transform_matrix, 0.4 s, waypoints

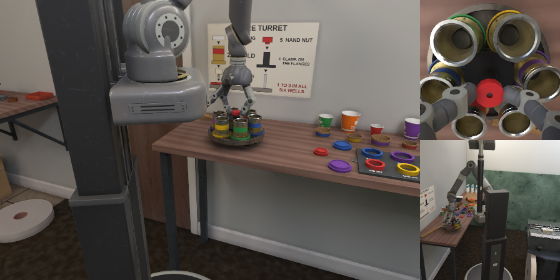R 314 380 129, 0 2 -100, -82 58 1, 29, tips 0 -28 175, 30 122 159, 0 25 177, -30 126 155. Base. Camera 115 -693 458, 8 92 -39, 100 -9 -1
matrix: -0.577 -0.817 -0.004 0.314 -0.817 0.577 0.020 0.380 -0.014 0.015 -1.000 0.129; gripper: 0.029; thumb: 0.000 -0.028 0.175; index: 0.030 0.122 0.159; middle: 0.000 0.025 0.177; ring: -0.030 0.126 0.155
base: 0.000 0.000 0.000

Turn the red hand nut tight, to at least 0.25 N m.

matrix: -1.000 -0.027 0.012 0.315 -0.027 1.000 0.017 0.379 -0.013 0.017 -1.000 0.130; gripper: 0.014; thumb: 0.000 0.002 0.162; index: 0.030 0.126 0.155; middle: 0.000 -0.019 0.155
